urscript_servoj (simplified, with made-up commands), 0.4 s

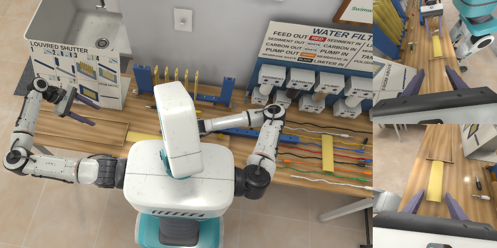R joints 75 23 -103 121 -128 44 -155, 309 115 799, 7 64 -77, 99 -10 0, 70. L joints 13 86 -14 88 128 -94 -95, 358 405 913, -6 -66 -75, -100 9 0, 70. Torso joints 306. Base. Camera -210 -33 2106, 42 2 -91, 7 -100 0
right: servoj([1.3100, 0.3970, -1.8025, 2.1095, -2.2316, 0.7620, -2.7027])
right: rq_move(116)
left: servoj([0.2333, 1.5032, -0.2383, 1.5361, 2.2279, -1.6401, -1.6537])
left: rq_move(116)
set_torso([0.306])
set_base([0.000, 0.000, 0.0000])

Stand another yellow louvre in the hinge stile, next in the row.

right: servoj([1.3056, 0.3969, -1.8046, 2.1089, -2.2385, 0.7613, -2.7006])
right: rq_move(180)
set_base([0.000, 0.000, 0.0002])
